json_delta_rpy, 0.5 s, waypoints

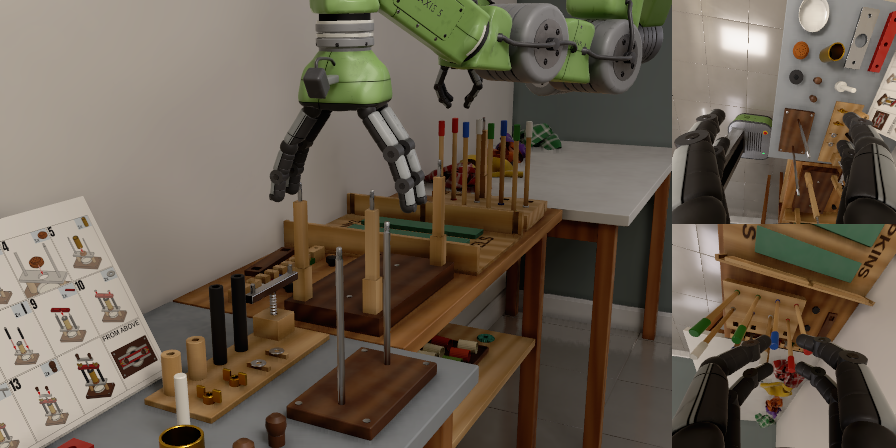R 549 -440 1075, 9 -28 -96, 96 28 1, 27, tips 18 -21 147, 18 22 147, -18 21 147, -18 -21 146. L 253 668 1108, 0 0 -100, 99 11 0, 126, tips 18 74 147, 18 -74 147, -18 -74 147, -18 74 147. Base. Camera -150 1404 1301, 48 -84 -26, -87 -49 -2

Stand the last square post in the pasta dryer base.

{"right": {"position": {"x": -12.5, "y": -179.4, "z": -18.7}, "rotation": {"roll": 1.9, "pitch": 0.6, "yaw": -14.9}, "thumb": {"thumb_x": 0.0, "thumb_y": 0.2, "thumb_z": 0.2}, "index": {"index_x": 0.0, "index_y": 0.1, "index_z": -0.1}, "middle": {"middle_x": 0.0, "middle_y": 0.1, "middle_z": 0.0}, "ring": {"ring_x": 0.0, "ring_y": -0.1, "ring_z": -0.1}}, "left": {"position": {"x": -0.1, "y": -1.1, "z": 0.7}}, "base": {"forward": 0.2, "left": 0.0, "turn_left": 0.0}}
